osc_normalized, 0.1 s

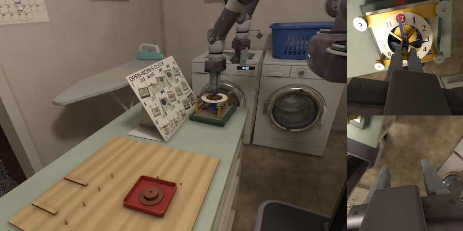R 432 -304 211, 0 0 -100, 60 -80 0, 60. L 494 -68 152, 1 0 -100, -40 -92 0, 14. Base. Camera 208 851 478, 44 -78 -44, -88 -46 -6

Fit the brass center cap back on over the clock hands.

[0.000, 0.000, 0.000, 0.000, 0.000, 0.000, -0.27, -0.002, 0.004, -0.018, 0.000, 0.000, 0.000, 1.00, 0.000, 0.000, 0.000]
